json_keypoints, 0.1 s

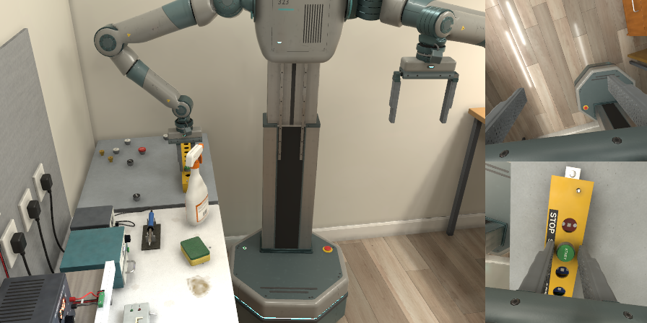R 102 -418 56, 0 0 -100, 17 -99 0, 37. L 502 304 443, 0 0 -100, 0 -100 0, 128. Base. Camera 1694 -130 948, -88 -4 -48, -4 100 -1
{"right": {"points": [101.7, -418.3, 175.9, 97.0, -390.3, 55.8, 106.6, -446.5, 55.9]}, "left": {"points": [501.7, 303.5, 563.1, 501.5, 229.5, 443.0, 501.5, 377.5, 443.1]}, "base": [0.0, 0.0, 0.000]}

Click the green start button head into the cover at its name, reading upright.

{"right": {"points": [101.5, -417.4, 176.2, 96.1, -387.3, 56.1, 106.6, -448.3, 56.3]}, "left": {"points": [501.5, 304.1, 562.8, 501.3, 230.1, 442.9, 501.3, 378.1, 442.8]}, "base": [0.1, 0.0, 0.000]}
